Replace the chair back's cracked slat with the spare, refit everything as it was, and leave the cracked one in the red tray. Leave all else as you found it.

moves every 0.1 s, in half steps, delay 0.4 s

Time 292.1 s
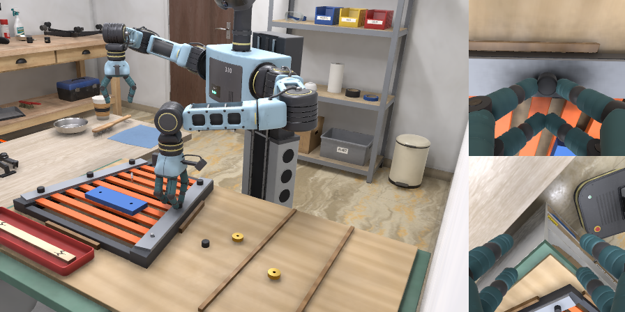C522 R406592613500600500597500526060t519462631i519538631m481537631r481462631e413552688 L468625489500600500470500405014t518515631i519485631m481493628r481505628e545563494

L522456471t500503500i500497500m500491502r500512502
L542464444m500493502r500508502
L564480412
L577496391r500503501
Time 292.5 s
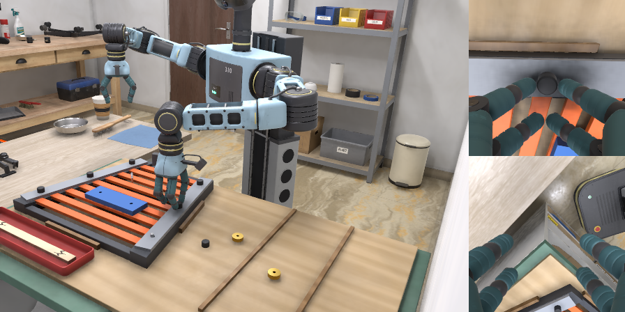C522 R406592613500600500597500526060t519462631i519538631m481537631r481462631e413552688 L468624489500600500470500405022t518519631i519481631m481489629r481509628e545563494

L581518384499502499500
L577538391
L557552422
L535556454
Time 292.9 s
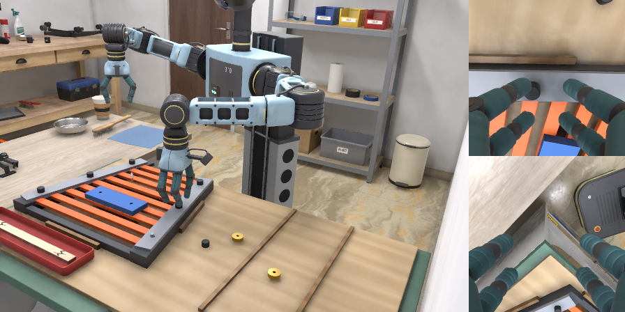C522 R406592613500600500597500526060t519462631i519538631m481537631r481462631e413552688 L474618482500600500470500405028t518522631i519478631m481479631r481520631e550562494

L516542480
hold
L503508500
hold
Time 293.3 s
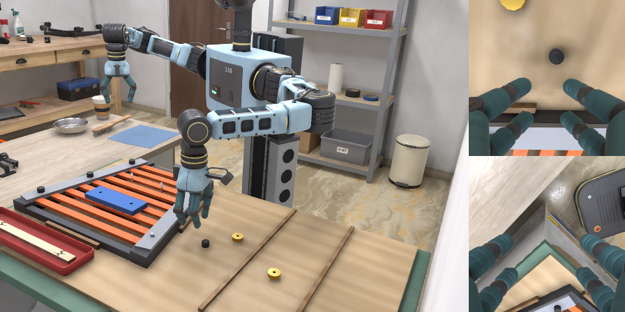C522 R406592613500600500597500526060t519462631i519538631m481537631r481462631e413552688 L486623464500600501470501405028t518522631i519478631m481479631r481522631e556564495

hold
hold
L500510503
L500522506
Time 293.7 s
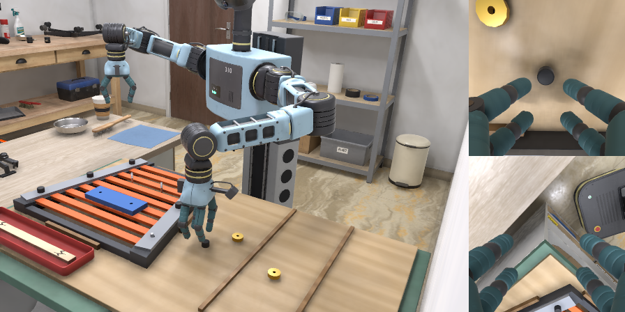C522 R406592613500600500597500526060t519462631i519538631m481537631r481462631e413552688 L488628461500600500469500405028t518522631i519478631m481479631r481522631e556565495

L500528506
L502528504
L500522503
L500516503e494496497
hold
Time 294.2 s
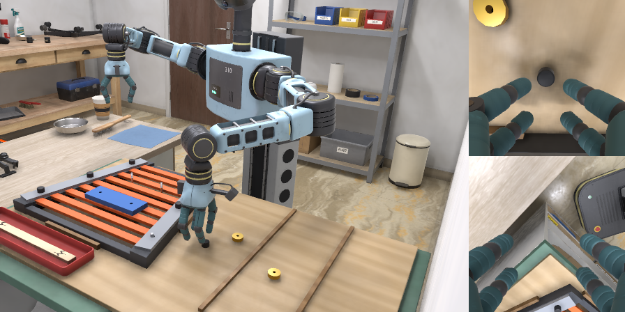C522 R406592613500600500597500526060t519462631i519538631m481537631r481462631e413552688 L488630461500600500470500405028t518522631i519478631m481479631r481522631e556565495

hold
L501500501
Lm500499500
hold
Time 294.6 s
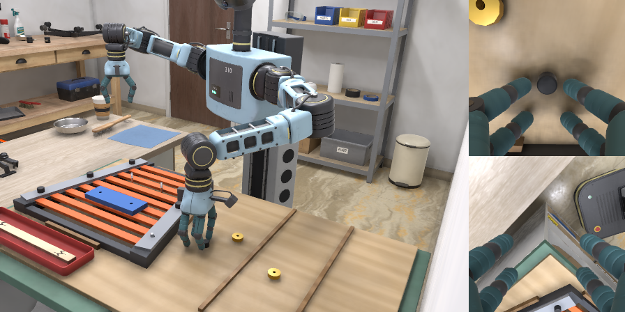C522 R406592613500600500597500526060t519462631i519538631m481537631r481462631e413552688 L488635462500600500469500405028t518522631i519478631m481479631r481522631e555566495

hold
Lt500496500i500505500m500505500r500495500
L501502501
L501500501t500496500r500495500
Lt500496500i500506499m500505500r500495500
L500500500t500496500i500506499r500496500
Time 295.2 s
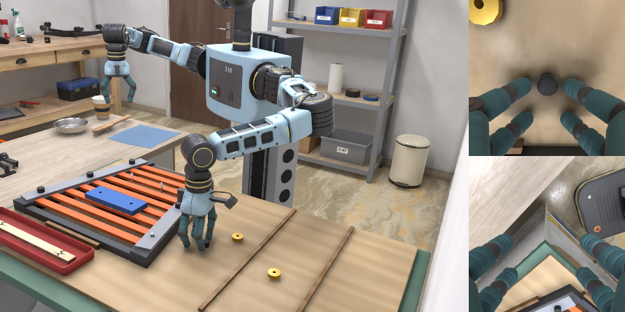C522 R406592613500600500597500526060t519462631i519538631m481537631r481462631e413552688 L488635462500600500470500405028t518522631i519478631m481479631r481522631e555565495

L500496500t500498500i500504499m500501500r500499500
L501484501t500496499i500508498m500507498r500493498
L501468501t500491496i500515494m500515494r500485494
L497438500t500488495i500519492m500519492r500481492
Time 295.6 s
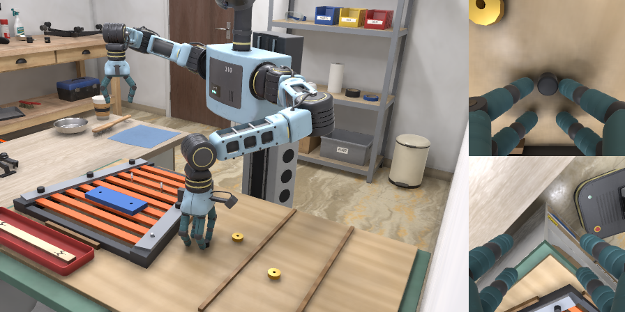C522 R406592613500600500597500526060t519462631i519538631m481537631r481462631e413552688 L488635462500600500470500405021t518518631i519480632m481484631r481516631e555565495

L487412499t500493498i500511496m500508497r500493497
L460396493t500495499i500509497m500501500r500499500
L427396487500498500500t500494498i500511496m500503498r500497498
L390420479t500492497i500513495m500506497r500494497
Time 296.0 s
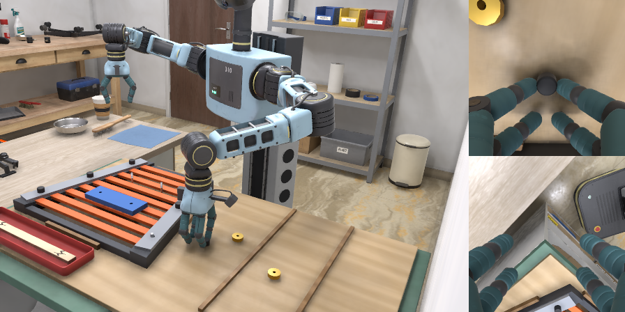C522 R406592613500600500597500526060t519462631i519538631m481537631r481462631e413552688 L488633462500600500470500405015t518515631i519485631m481490630r481510629e555565495

L369450476t500491496i500515494m500508496r500493496
L373480477t500490496i500517493m500509496r500491496
L395502483t500488495i500520491m500512494r500489494
L433514489t500488495i500521490m500513493r500488493
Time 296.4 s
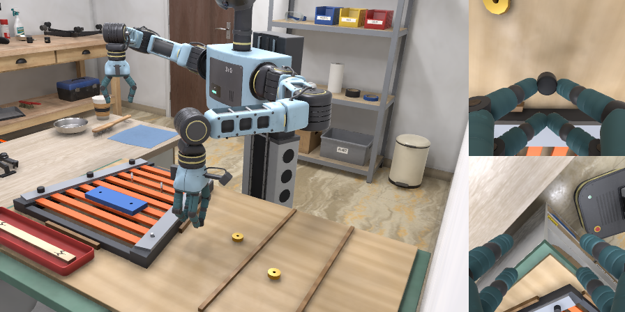C522 R406592613500600500597500526060t519462631i519538631m481537631r481462631e413552688 L482618460500600500470500405014t518515631i519485631m481493628r481507628e551562495

L467518497t500486495i500522490m500514493r500486493
L490516499
L500512500t500491497i500515494m500507497r500493497
Lt501495499i500510497m500502500r500498500
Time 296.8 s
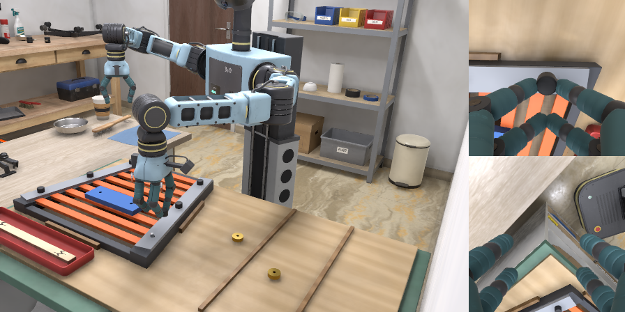C522 R406592613500600500597500526060t519462631i519538631m481537631r481462631e413552688 L462612456501600501470501404013t518514630i519485631m481494628r481506628e528560496

L501504501i500509497m500501500r500499500
Lt500495498i500509497
Lt500495498i500508497m500501499r500499499
Lt500496499i500507498m500499500r500501500
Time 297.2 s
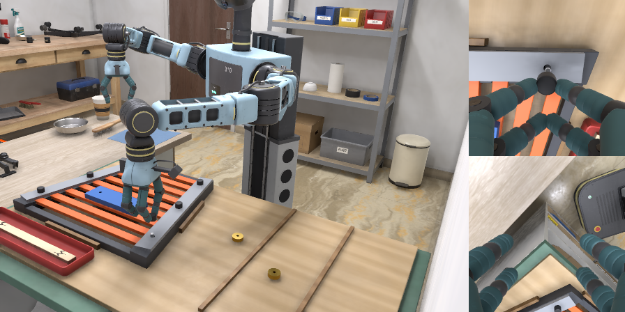C522 R406592613500600500597500526060t519462631i519538631m481537631r481462631e413552688 L458615455500600500470500404013t518514630i519485631m481494628r481506628e522561497

Li500506498
hold
L501500501
L501512501
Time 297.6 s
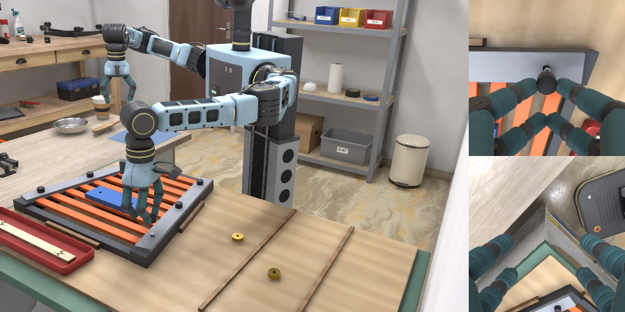C522 R406592613500600500597500526060t519462631i519538631m481537631r481462631e413552688 L458615455500600500470500405014t519515631i519485631m481493629r481507629e523561497

L501524501
L501532501t500497498i500505498m500499500
L501532501r500501500
L501526501
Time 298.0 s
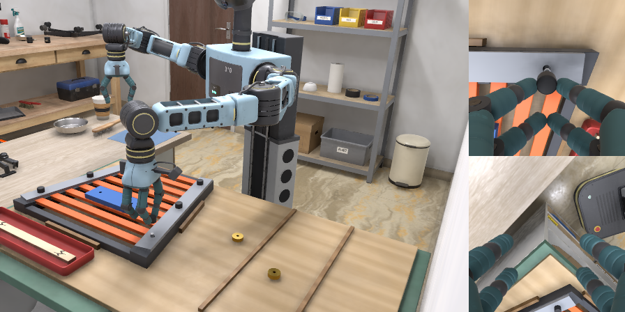C522 R406592613500600500597500526060t519462631i519538631m481537631r481462631e413552688 L458615455500600500470500404015t519515631i519484631m481492629r481508629e523561497

L503520503t500495498i501508497m500502499r500498499
L503514503t500494498i501510496m500504498r500496498
L501508501m500505498
L501506501t500494498i501510497r500496499
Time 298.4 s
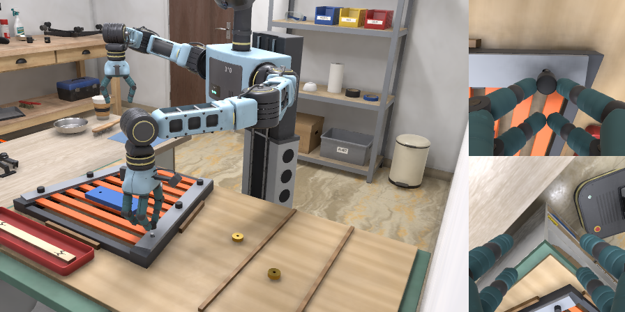C522 R406592613500600500597500526060t519462631i519538631m481537631r481462631e413552688 L457621455500600500470500404015t519515630i519484631m481492629r481508629e522563497

L501506501i501510497
L503508503i501510497
L503508503
hold
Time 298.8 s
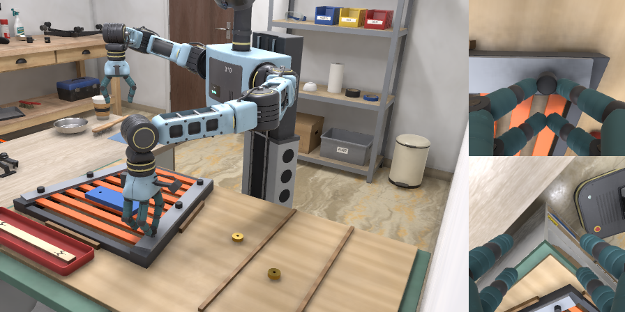C522 R406592613500600500597500526060t519462631i519538631m481537631r481462631e413552688 L458623455500600500470500404014t519515630i519485631m481493628r481507628e522564497

hold
hold
hold
hold
